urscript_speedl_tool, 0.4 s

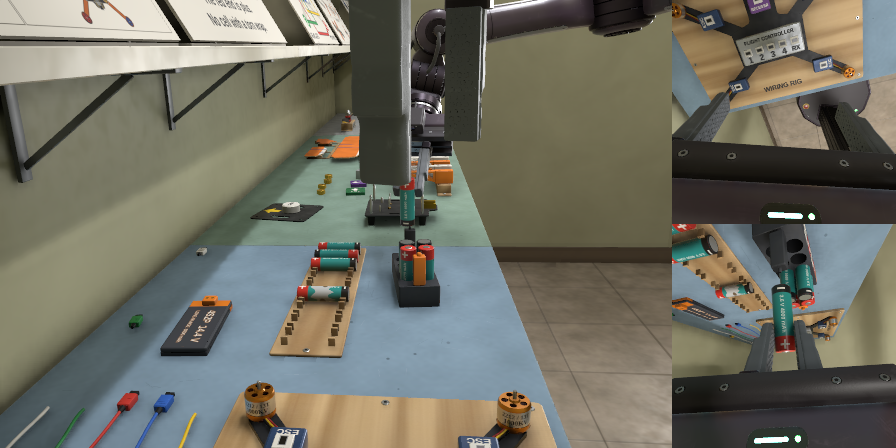R 98 195 822, -21 67 -72, 96 0 -28, 20. L 46 43 294, 0 100 0, 46 0 89, 110. Base. Camera 333, -1 29 96, 100 4 0

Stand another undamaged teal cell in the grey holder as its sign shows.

speedl(in_tool([0.008, 0.000, 0.090, -0.01, -0.06, 0.04]), a=5) # right
rq_move(227) # right
speedl(in_tool([0.000, -0.001, 0.000, 0.00, 0.00, 0.00]), a=5) # left
rq_move(0) # left
set_base([0.000, 0.000, 0.000])
